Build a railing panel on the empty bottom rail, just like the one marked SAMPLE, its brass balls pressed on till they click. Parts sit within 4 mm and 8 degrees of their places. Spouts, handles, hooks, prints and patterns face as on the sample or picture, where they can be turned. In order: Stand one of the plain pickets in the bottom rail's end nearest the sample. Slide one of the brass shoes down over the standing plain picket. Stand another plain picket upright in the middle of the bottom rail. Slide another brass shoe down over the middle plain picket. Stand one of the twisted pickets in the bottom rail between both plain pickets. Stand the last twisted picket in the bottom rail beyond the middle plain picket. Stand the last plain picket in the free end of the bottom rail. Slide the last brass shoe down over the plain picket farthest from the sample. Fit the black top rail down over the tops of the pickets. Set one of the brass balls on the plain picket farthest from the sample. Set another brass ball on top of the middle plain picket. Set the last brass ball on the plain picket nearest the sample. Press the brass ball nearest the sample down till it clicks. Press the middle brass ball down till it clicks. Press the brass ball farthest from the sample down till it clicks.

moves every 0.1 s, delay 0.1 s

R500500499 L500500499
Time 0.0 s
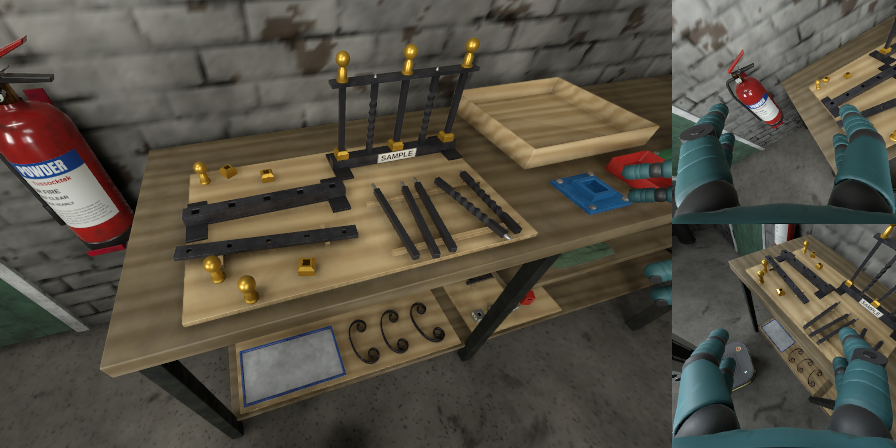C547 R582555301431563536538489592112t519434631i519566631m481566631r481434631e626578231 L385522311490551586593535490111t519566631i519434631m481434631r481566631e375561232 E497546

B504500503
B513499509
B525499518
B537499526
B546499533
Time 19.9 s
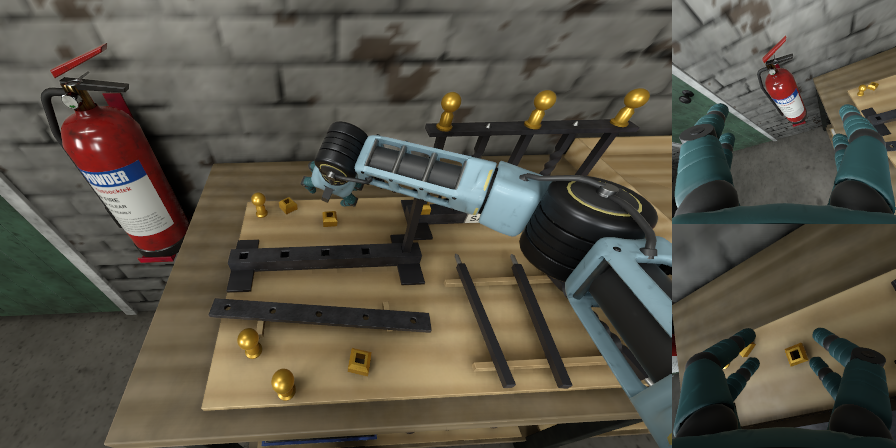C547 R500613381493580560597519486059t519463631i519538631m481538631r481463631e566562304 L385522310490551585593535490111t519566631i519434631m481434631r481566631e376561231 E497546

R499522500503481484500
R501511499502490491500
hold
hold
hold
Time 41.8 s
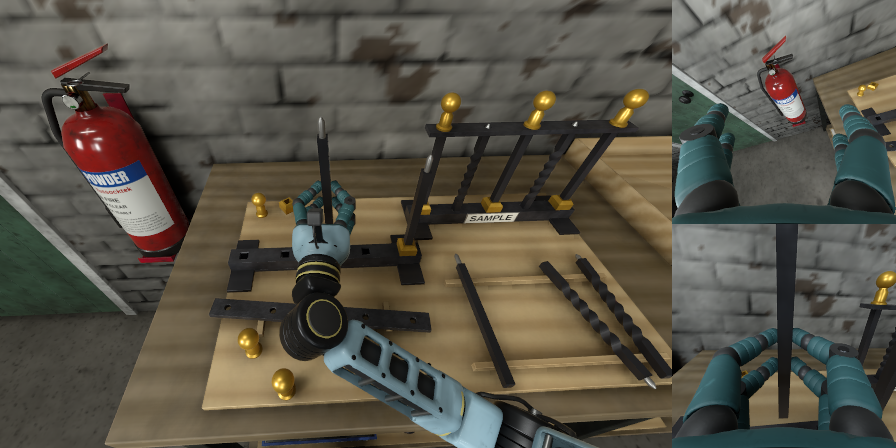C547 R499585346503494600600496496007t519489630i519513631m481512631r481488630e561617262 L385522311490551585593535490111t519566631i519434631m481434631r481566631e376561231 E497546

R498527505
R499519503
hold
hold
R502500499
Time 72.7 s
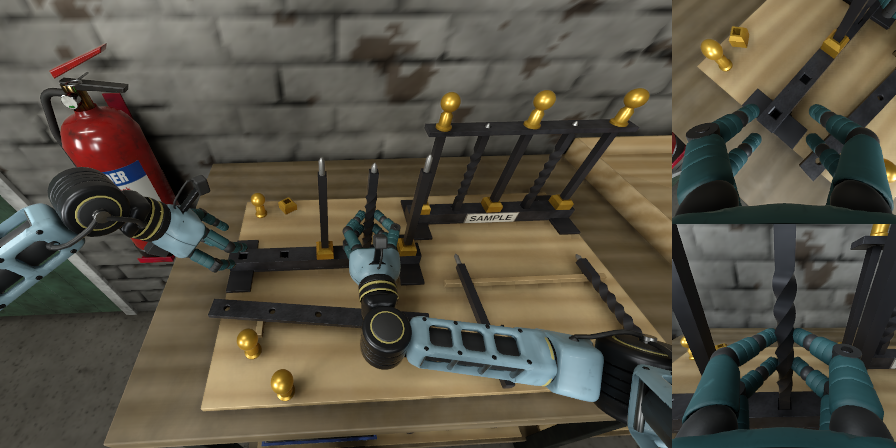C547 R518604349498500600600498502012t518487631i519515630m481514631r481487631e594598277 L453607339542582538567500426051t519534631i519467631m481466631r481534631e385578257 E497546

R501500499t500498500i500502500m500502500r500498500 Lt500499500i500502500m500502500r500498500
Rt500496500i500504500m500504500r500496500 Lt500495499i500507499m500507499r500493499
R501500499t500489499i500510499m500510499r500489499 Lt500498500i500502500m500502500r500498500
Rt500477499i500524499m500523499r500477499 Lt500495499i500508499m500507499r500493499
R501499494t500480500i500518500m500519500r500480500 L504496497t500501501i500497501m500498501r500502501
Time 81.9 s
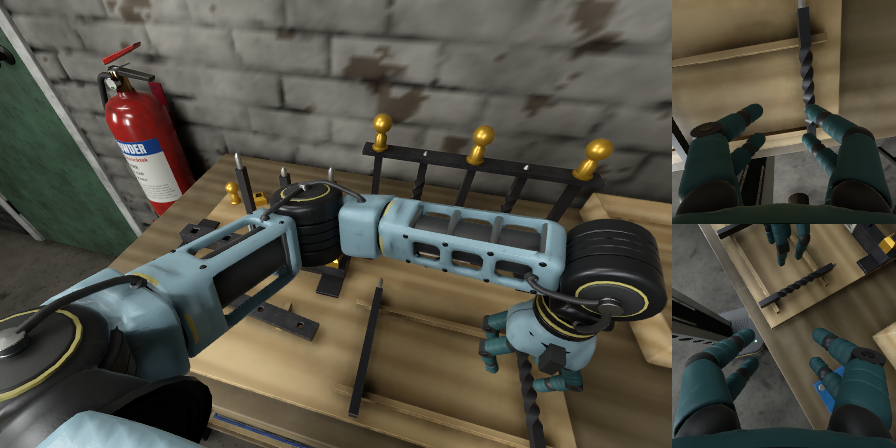C544 R604590253460582541572500570059t518462631i519537631m481538631r481462631e591502177 L571611292505600502592497461043t519530631i519470631m481471631r481529631e499568317 E534544

L523530497498490503500
L512525498499493502500
L504517499500496501500
L500508500500498500500
L499503500
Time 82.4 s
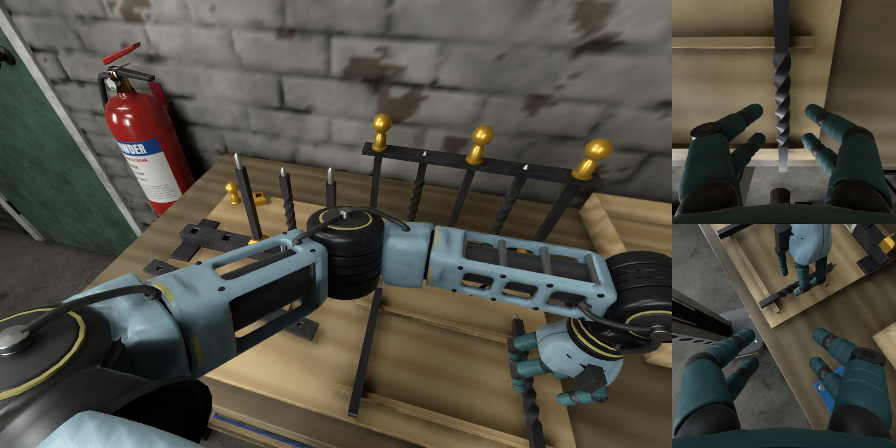C544 R604590253460582541572500570059t518462631i519537631m481538631r481462631e591502177 L579621291500600500596500472043t519530631i519470631m481471631r481529631e505571311 E534544

hold
hold
hold
L497507500t500495500i500505500m500505500r500495500
L496514500
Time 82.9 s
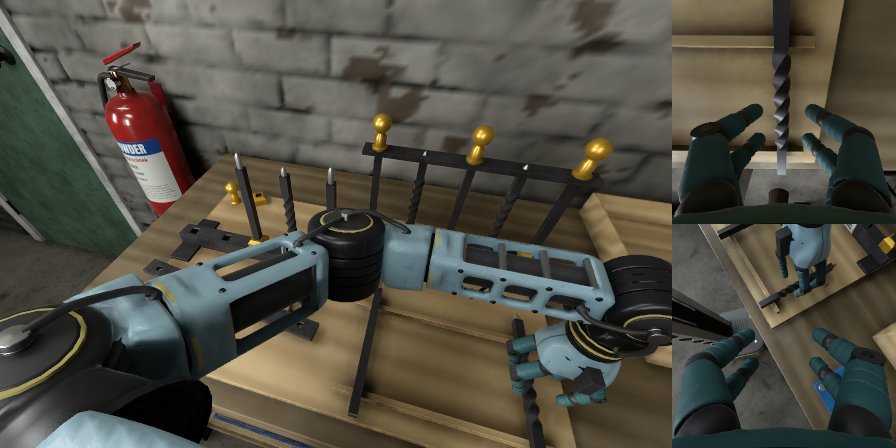C544 R604590253460582541572500570059t518462631i519537631m481538631r481462631e591502177 L579622291500600500596500472042t519529631i519471631m481471631r481529631e505571311 E534544

L496519500t500495500i500505500m500505500r500495500
L497519500t500494500i500506500m500505500r500495500
L498513500t500494500i500506500m500505500r500495500
L498507500t500494500i500506500m500505500r500495500
Lt500494500i500506500m500505500r500495500
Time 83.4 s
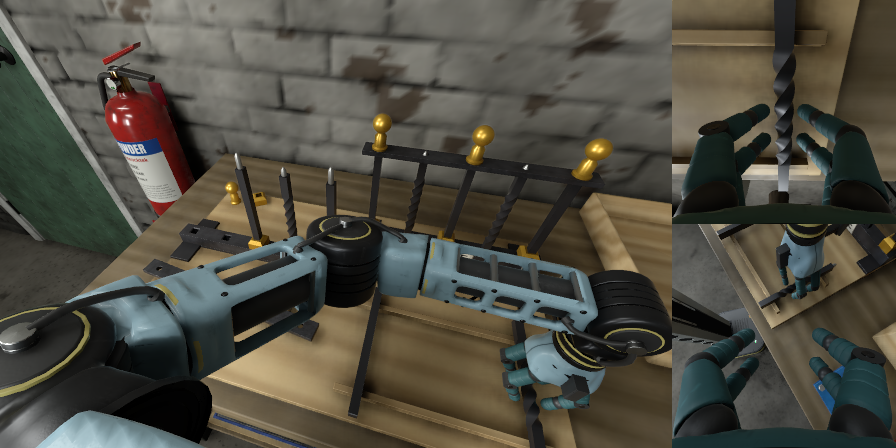C544 R604590253460582541572500570059t518462631i519537631m481538631r481462631e591502177 L578629292500600500596500472024t519520631i519479631m481479631r481521631e504574311 E534544

Lt500494500i500506500m500505500r500495500
Lt500494500i500506500m500505500r500495500
Lt500499500i500506500m500505500r500495500
Li500501500m500505500r500495500
Lt500497499i500503499m500502499r500498499
Lt500486495i500517493m500515494r500484493
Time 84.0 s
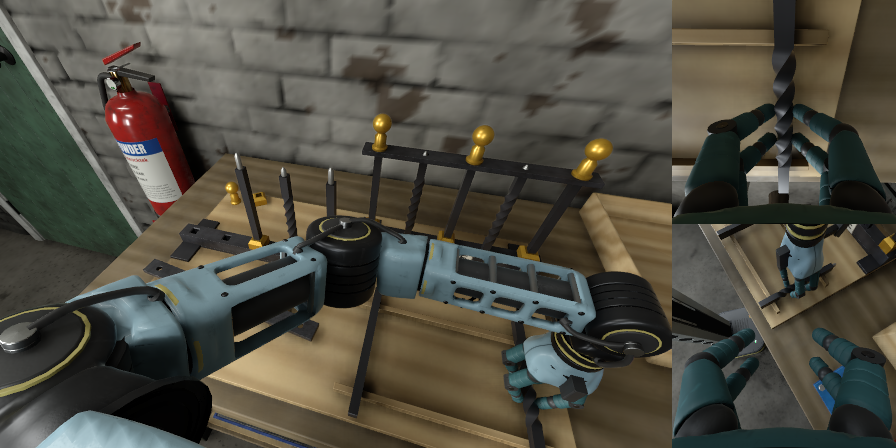C544 R604590253460582541572500570059t518462631i519537631m481538631r481462631e591502177 L578629292500600500596500472016t519516632i519484632m481484632r481516632e504574311 E534544

Lt500477489i500531483m500529484r500470483
Lt500472484i500539473m500538475r500462475
Li500539473r500464476
hold
Lt500475486
L498497499
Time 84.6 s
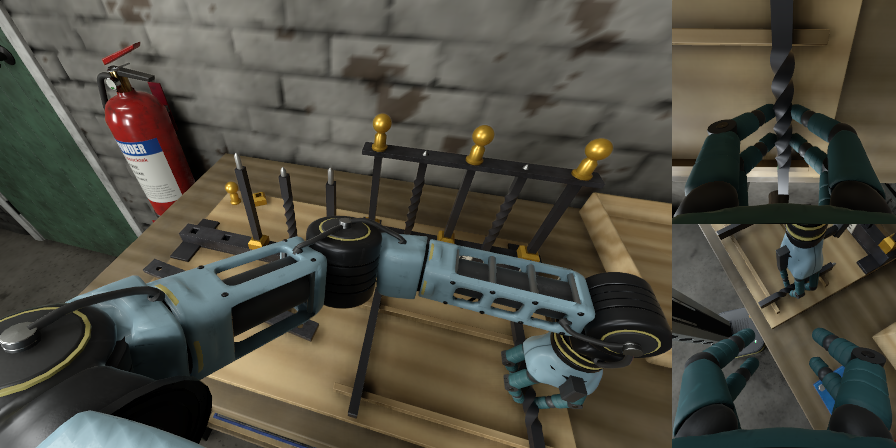C544 R604590253460582541572500570059t518462631i519537631m481538631r481462631e591502177 L578629292500600500596500472010t519512630i519485631m481485631r481513630e504574311 E534544

hold
hold
hold
L498489500
L498480500
L499468500
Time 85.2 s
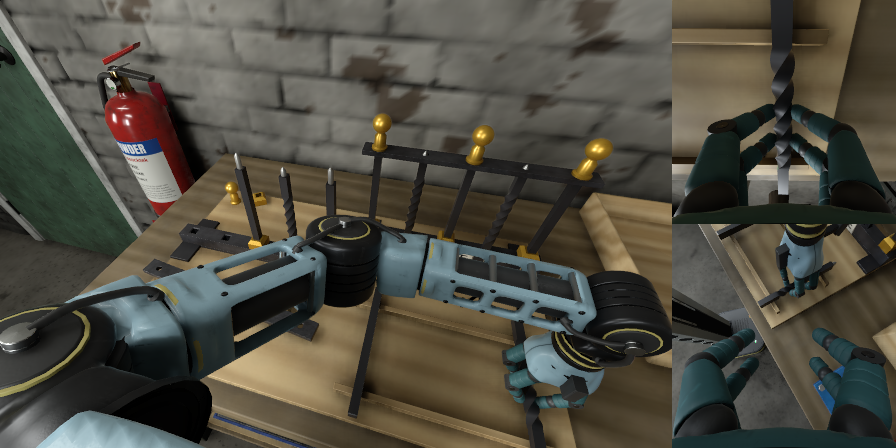C544 R604590253460582541572500570059t518462631i519537631m481538631r481462631e591502177 L578626291500600500596500472010t519512630i519485631m481485631r481513630e504573311 E534544

L499459500
L499458500
L498463499
L498476499
L498487499
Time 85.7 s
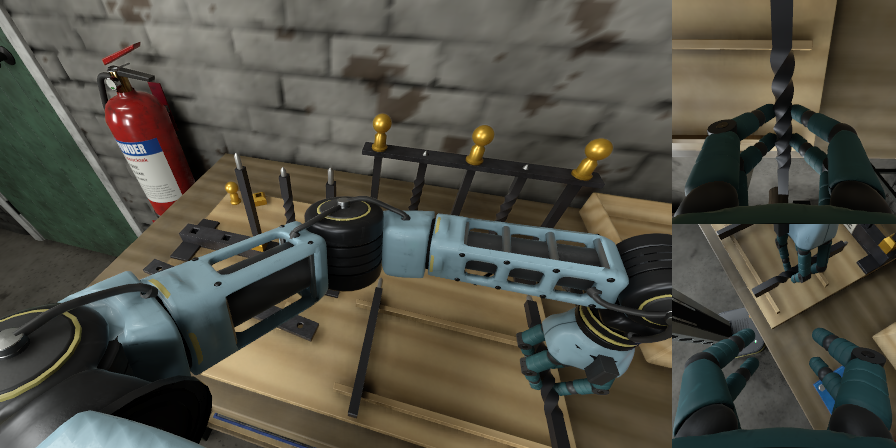C544 R604590253460582541572500570059t518462631i519537631m481538631r481462631e591502177 L578613291500600500596500472010t519512630i519485631m481485631r481513630e505567312 E534544

hold
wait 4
L499499500
L499500500
hold
hold
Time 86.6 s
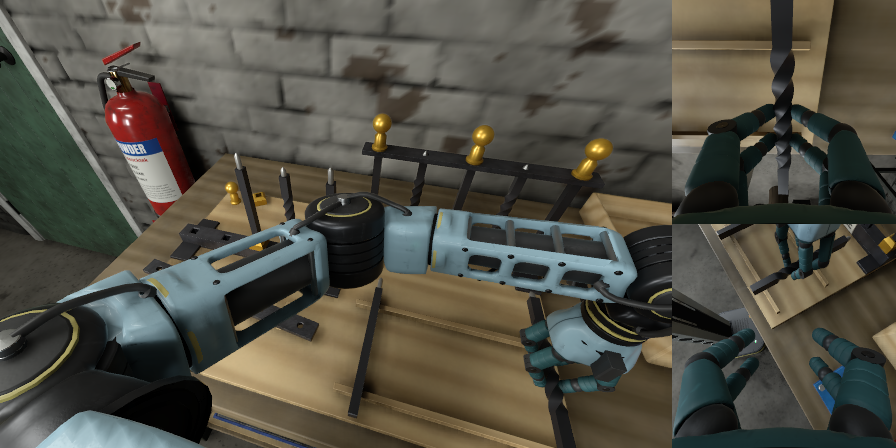C544 R604590253460582541572500570059t518462631i519537631m481538631r481462631e591502177 L578611292500600500596500472010t519512630i519485631m481485631r481513630e505566312 E534544

hold
B500501500
B498508500
B494520500
B489533500
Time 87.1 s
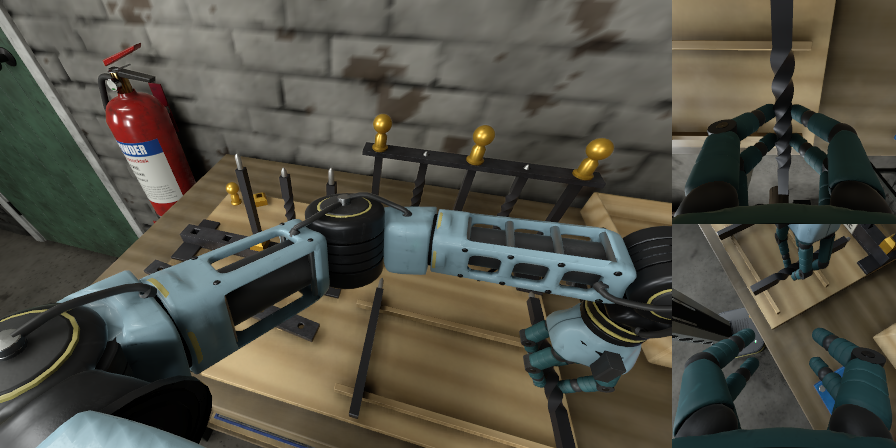C544 R603591253460582541572500570059t518462631i519537631m481538631r481462631e588502177 L577612292499600500596501472010t519512630i519485631m481485631r481513630e502566313 E534544

B485545500
B483554500
B481559500
B481558499
B483554499
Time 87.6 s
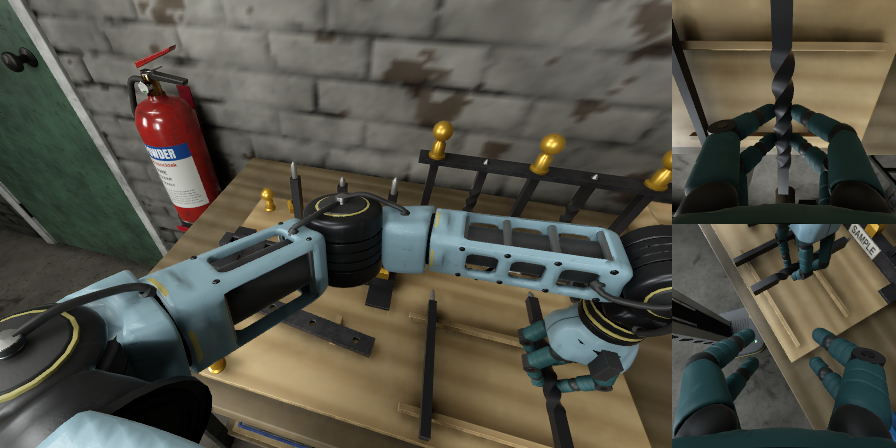C544 R604590253460582541572500570059t518462631i519537631m481538631r481462631e594502175 L578612292500600500596500472010t519512630i519485631m481485631r481513630e508566311 E534544

B486546500
Lt500476487i500539473m500537475r500465477 B489536500
B492523500
hold
hold
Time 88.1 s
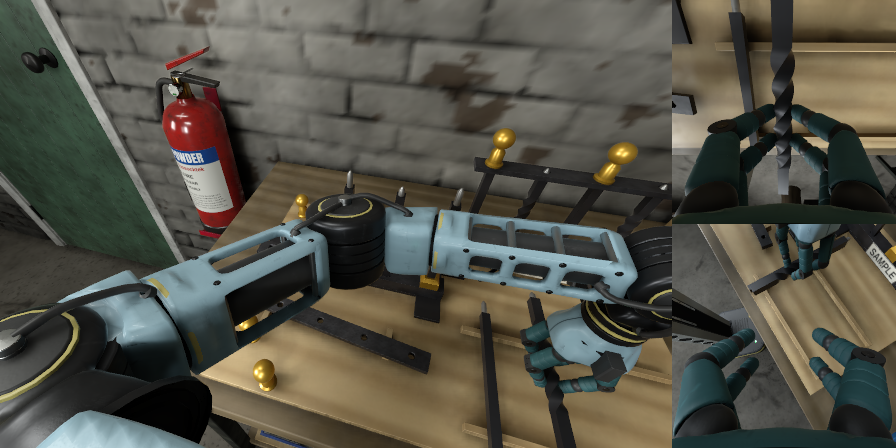C544 R605590253461582541572500570059t518462631i519537631m481538631r481462631e593502176 L579611291500600500596500472010t519512630i519485631m481486631r481513630e507566311 E534544

hold
hold
hold
hold
hold
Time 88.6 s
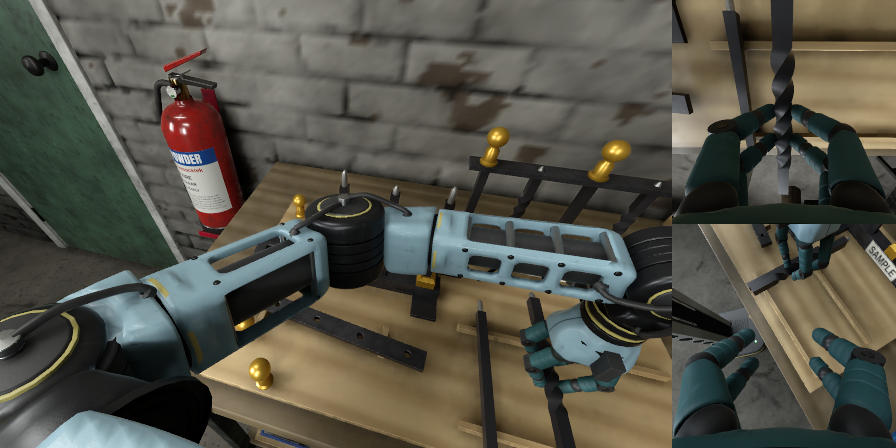C544 R604590253460582541572500570059t518462631i519537631m481538631r481462631e591502177 L578612292500600500596500472010t519512630i519485631m481486631r481513630e505566312 E534544

hold
hold
L495489500
L489476502
L480459505e489476515
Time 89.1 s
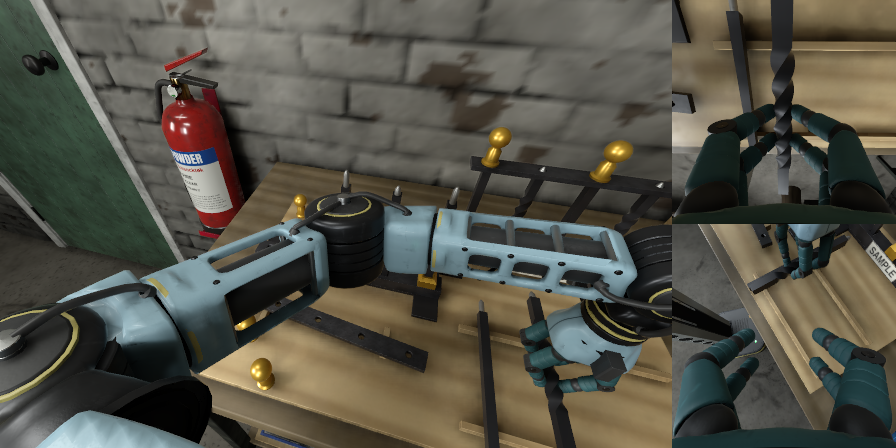C544 R604590253460582541572500570059t518462631i519537631m481538631r481462631e591502177 L577609292500600500596500472010t519512630i519485631m481486631r481513630e504565313 E534544

L474447508499498500500e484459520
Re502501501 L471441509496489501500e479451521
L471442510491477502500e474451520
L472446511486465503500e472462518
L472449512483457503500e470476518
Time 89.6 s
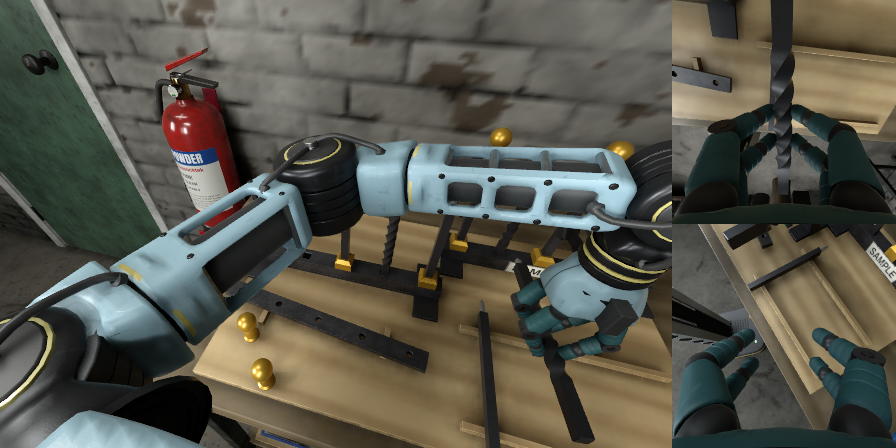C544 R604590253460582541572500570059t518462631i519537631m481538631r481462631e591502176 L567588295500600493600500492010t519512630i519485631m481486631r481513630e495549321 E534544

L471451513481453502500e466486519
L470452514480451502500
L468453515479451501500
L467454516479452501500
L466455516478453500500
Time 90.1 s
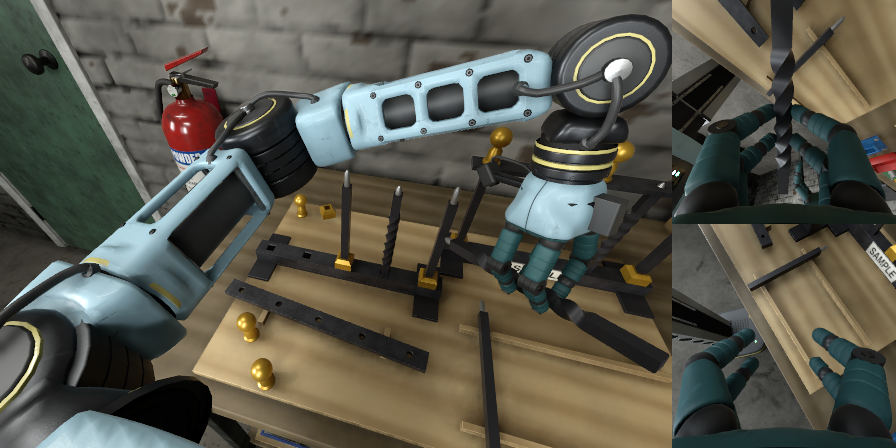C544 R604590253460582541572500570059t518462631i519537631m481538631r481462631e591502176 L556569300512594469583508555010t519512630i519485631m481486631r481513630e479545329 E534544

L464456517477454500500
L463458519476455499500
L462461520475455499500
L461464521474456498500
L460467522473457498500
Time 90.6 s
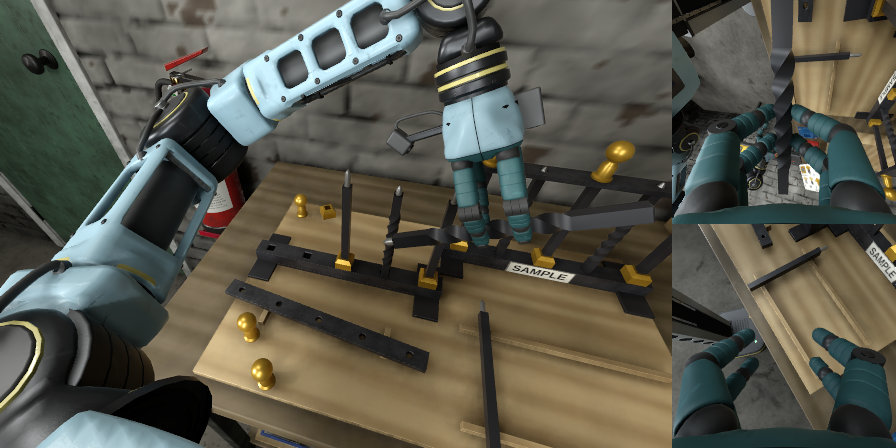C544 R604590253460582541572500570059t518462631i519537631m481538631r481462631e591502176 L543552308539581455536531588010t519512630i519485631m481486631r481513630e455546334 E534544

L459470523471459498500t500476488i500539472m500537474
L459474525470460497500
L459479526469462497500
L459483527468463496500
L458489528466464496500
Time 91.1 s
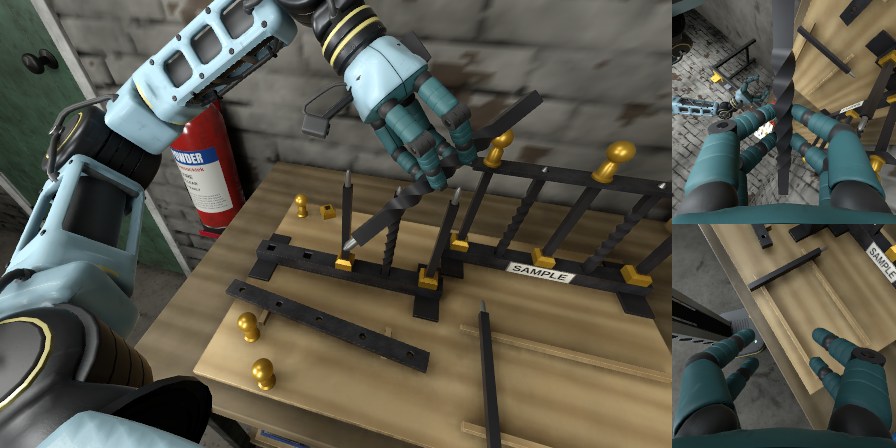C544 R604590253460582541572500570059t518462631i519537631m481538631r481462631e592502176 L528542318568559456490566574010t519513631i519486631m481486630r481513630e427550328 E534544

L459494529465466496500
L460501529464469496500
L462506529464471496500
L463513528464474497500
L465518529463476497500
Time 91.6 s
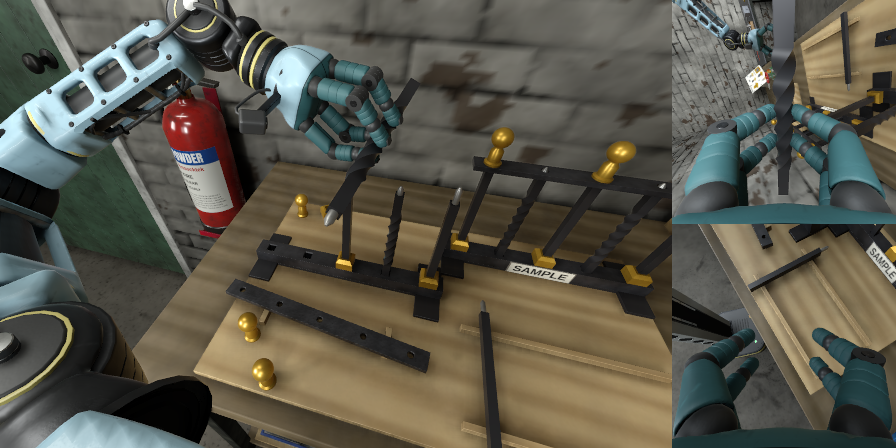C544 R604590253460582541572500570059t518462631i519537631m481538631r481462631e592502176 L514541329587537466472592529010t519513631i519486631m481486630r481513630e408552314 E534544

L465526530461478497500
L465533531459480497500
L465542533455482497500
L466551533452484498500
L469559532449487500500
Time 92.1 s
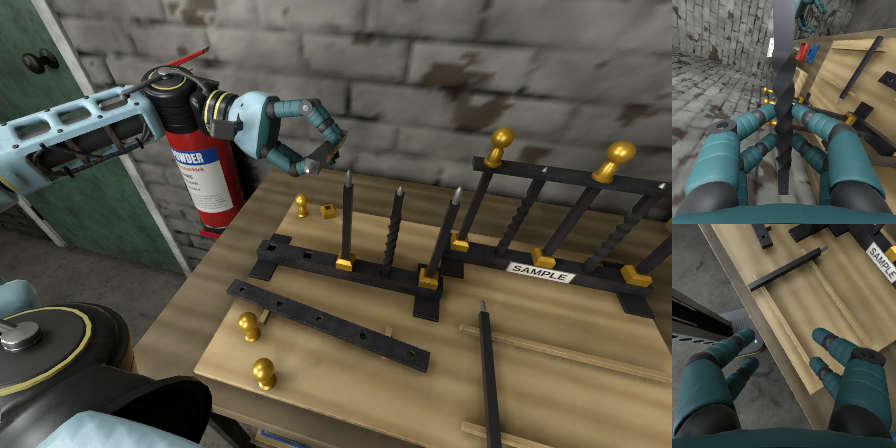C544 R605590253460582541572500570059t518462631i519537631m481538631r481462631e592502177 L500554343596516478477591465010t519513631i519486631m481486630r481513630e396549299 E534544

L472564530448491501500
L477568526447495503500
L482569521447499504500
L487564515451503506500
L492556509457505506500
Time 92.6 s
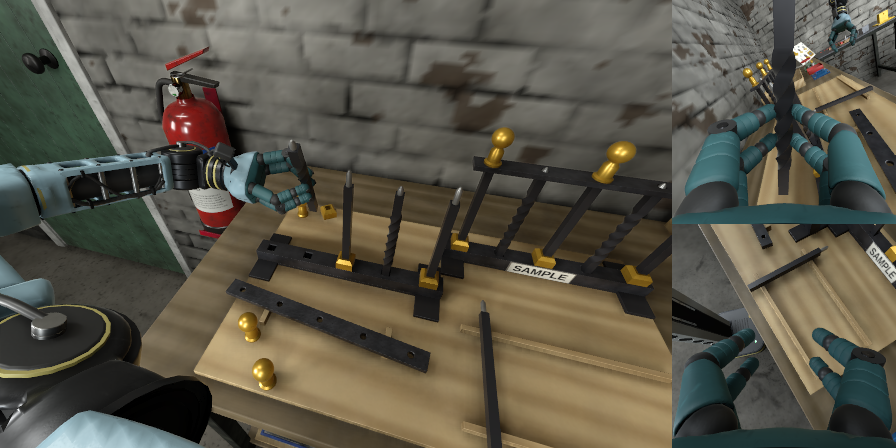C544 R605590253460582541572500570059t518462631i519537631m481538631r481462631e592502176 L489583356598503480480535409010t519513631i519486631m481486630r481513630e400553304 E534544

L497542504467506506500
L500530501476506505500
L501516499486504504500
L501507498493502502500
hold
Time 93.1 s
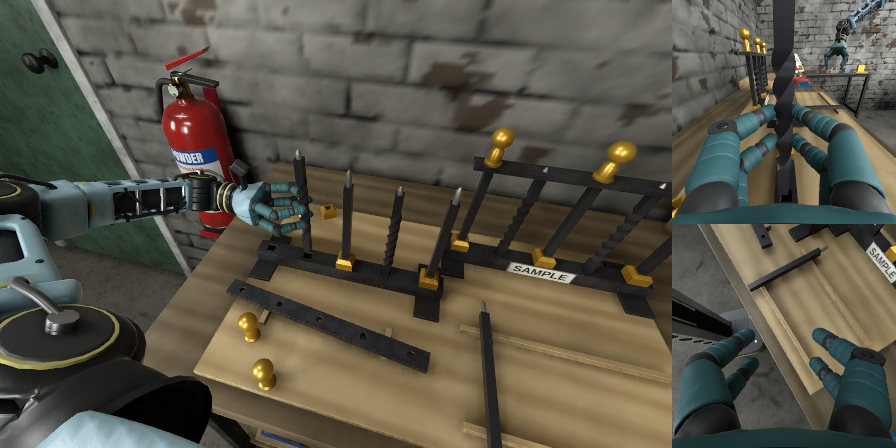C544 R604590253460582541572500570059t518462631i519537631m481538631r481462631e592502176 L488596357596501473473502404010t519513631i519486631m481486630r481513630e405560311 E534544

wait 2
L500498499
hold
L500502499
L500506499500501500500
L500509498
L500509498
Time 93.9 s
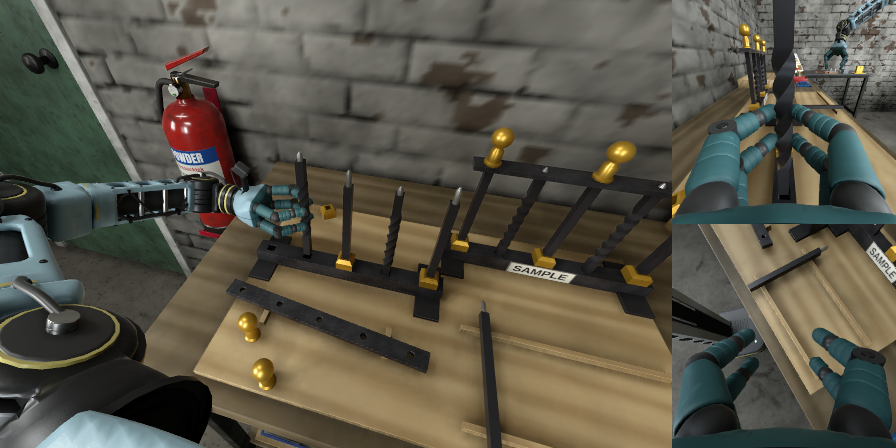C544 R605590253460582541572500570059t518462631i519537631m481538631r481462631e592502176 L488597357596501472472501404010t519513631i519486631m481486630r481513630e405560311 E534544

hold
hold
L500500499
hold
hold
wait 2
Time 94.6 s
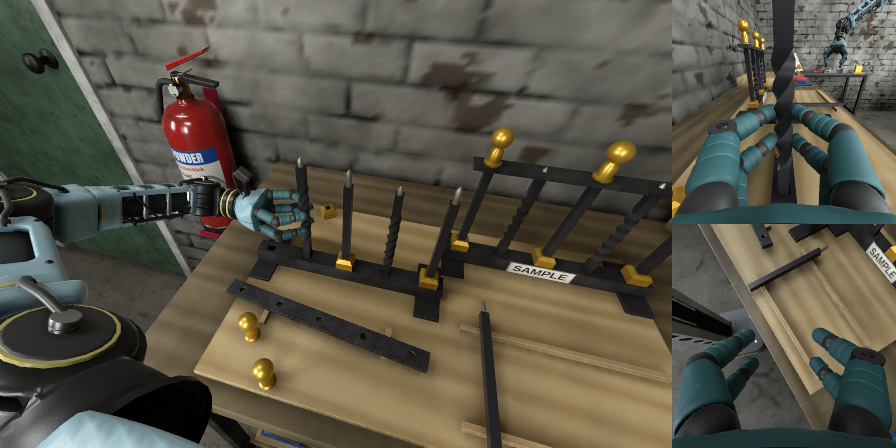C544 R605590253460582541572500570059t518462631i519537631m481538631r481462631e592502176 L488599357596501472472501404010t519513631i519486631m481486630r481513630e406562312 E534544

hold
L501498498
L502498497
hold
L501498498500500499500
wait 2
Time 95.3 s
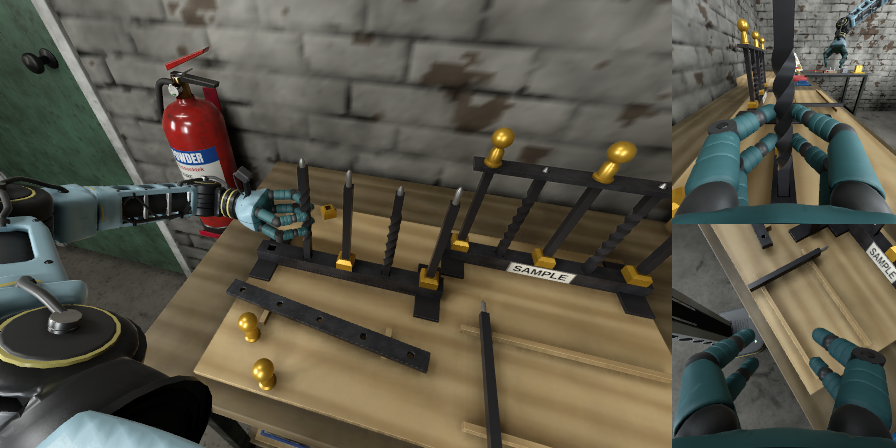C544 R605590253460582541572500570059t518462631i519537631m481538631r481462631e592502176 L488599357596500472472501404010t519513631i519486631m481486630r481513630e406561312 E534544

hold
L500497498500493500500
L500496497500488500500
L500497497500488500500
L500500497
hold
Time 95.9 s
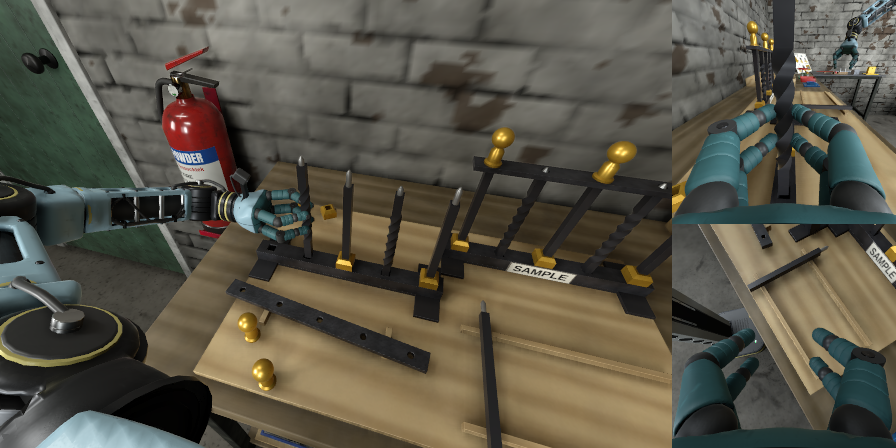C544 R604590253460582541572500570059t518462631i519537631m481538631r481462631e592502176 L488598357598500482482501402010t519513631i519486631m481486630r481513630e403558309 E534544

hold
hold
hold
hold
L501497499500507499500
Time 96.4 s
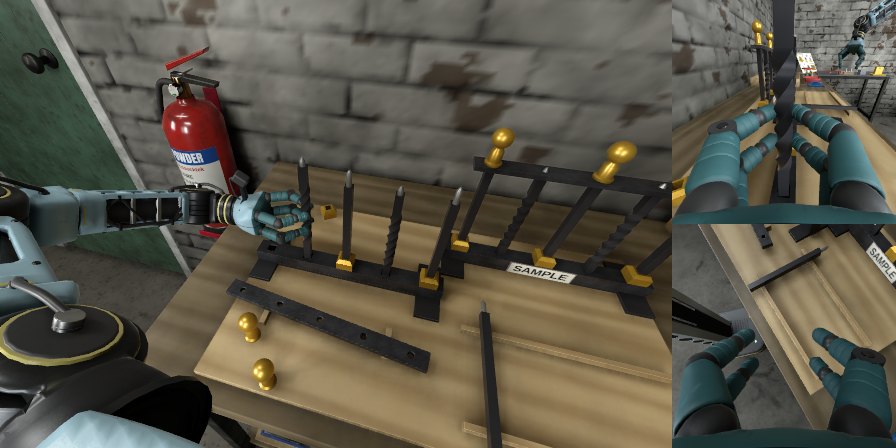C544 R605590253460582541572500570059t518462631i519537631m481538631r481462631e592502176 L488599357599501483483501401010t519513631i519486631m481486630r481513630e403558309 E534544

L501495499500513500500
L501495500500514500500
L501497500500512500500
L500498500500511500500
L500498499500510500500
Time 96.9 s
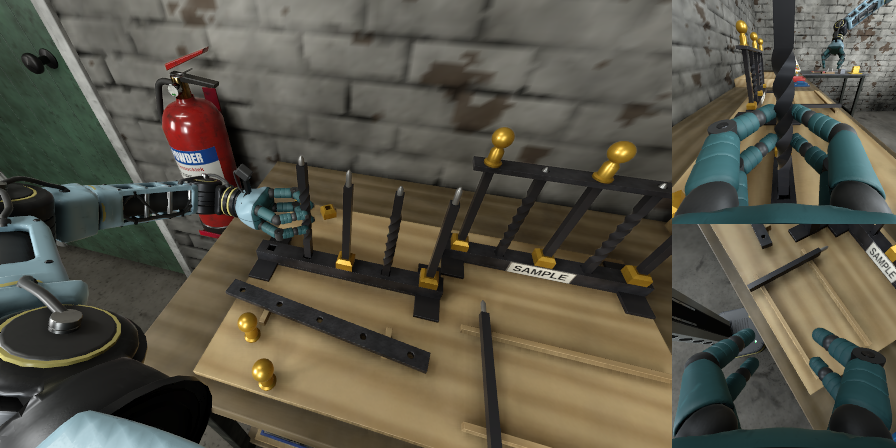C544 R604590253460582541572500570059t518462631i519537631m481538631r481462631e592502176 L488598357595500467467501405010t519513631i519486631m481486630r481513630e407562313 E534544

L500500499500508500500
L501502498500505500500
L501502499
hold
hold
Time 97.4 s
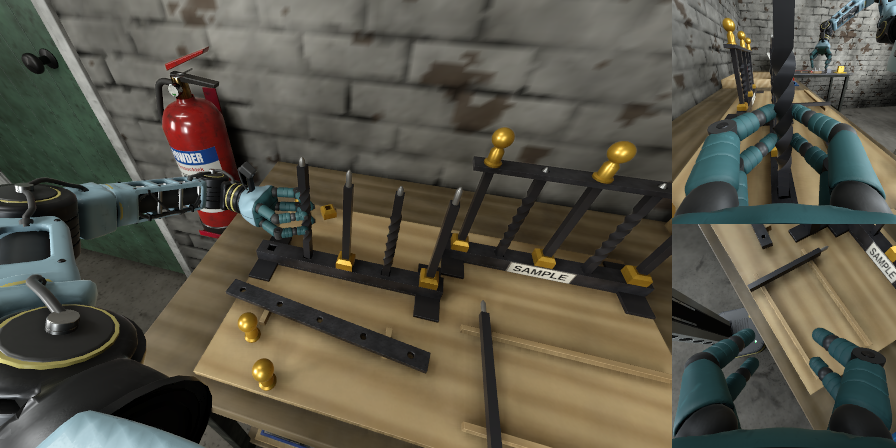C544 R604590253460582541572500570059t518462631i519537631m481538631r481462631e592502176 L488599357592500461461500408010t519513631i519486631m481486630r481513630e410565315 E534544

hold
L500497497500490499500
L500496497500481499500
L499496496500480500500
L499496496500484500500
L499497497500487500500
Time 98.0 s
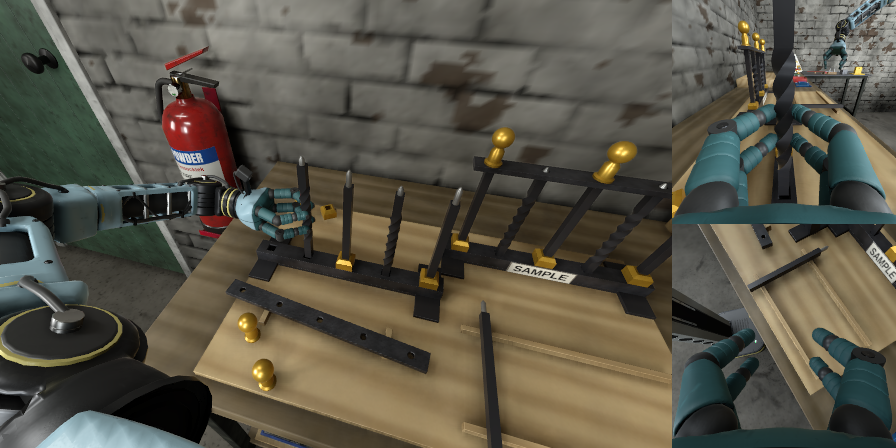C544 R604590253460582541572500570059t518462631i519537631m481538631r481462631e592502176 L488598357597500477477501403010t519513631i519486631m481486630r481513630e404559310 E534544

L500498498500487500500
L500499498500488500500
L499500497500489500500
L499501497
L499502498500496500500
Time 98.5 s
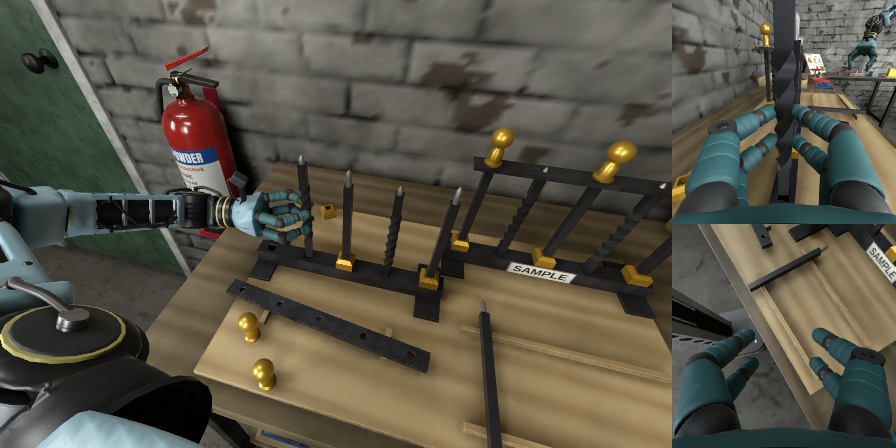C544 R605590253460582541572500570059t518462631i519537631m481538631r481462631e592502176 L488598357600500494494500400010t519513631i519486631m481486630r481513630e400555305 E534544

L500502499i500538474m500536476r500464476
hold
hold
L500499500501514500500
L500497501500525500500
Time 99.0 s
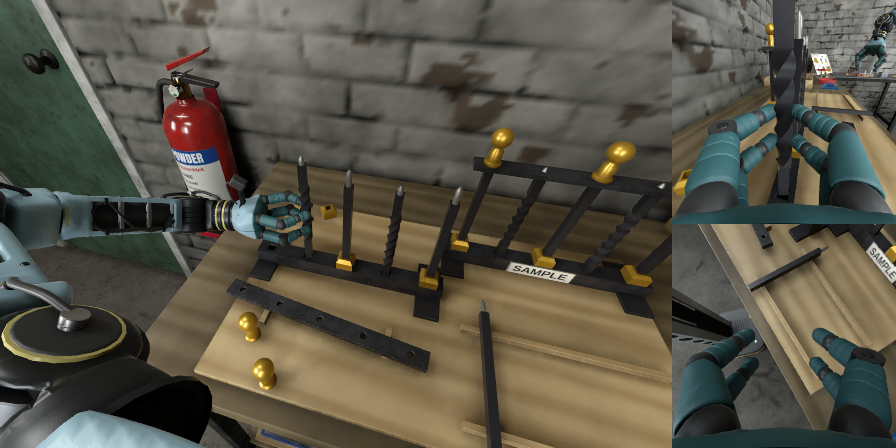C544 R605590253460582541572500570059t518462631i519537631m481538631r481462631e592502177 L488599357600500495495500400010t519513631i519486631m481486630r481513630e401556306 E534544

L500497502500527500500
L500497501500521501500
L501498499500517501500e520513520
L501497498500517500500
L501498499500516500500
